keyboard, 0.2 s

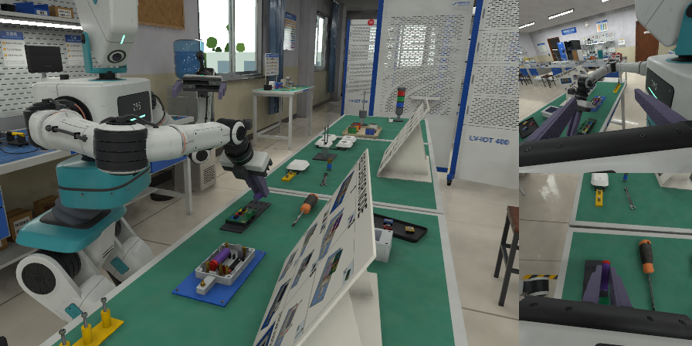R 8 368 1031, 30 77 55, 88 0 -48, 17. L -190 106 1182, 2 16 -99, -100 -4 -3, 128. Base. Camera 427, 0 29 96, 100 -1 0

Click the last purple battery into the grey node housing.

R> a1 r13 s21 e13 x17
